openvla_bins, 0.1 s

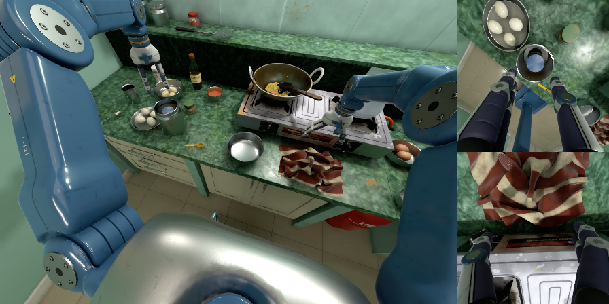R 400 -61 660, 0 55 84, -95 -26 18, 126, tips 0 -75 146, 12 74 147, -12 74 147. L -298 -279 640, -4 56 83, 93 -28 24, 58, tips 0 39 156, 12 -36 158, -12 -36 158. Camera 1465, -1 -54 -84

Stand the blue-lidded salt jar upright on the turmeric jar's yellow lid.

done
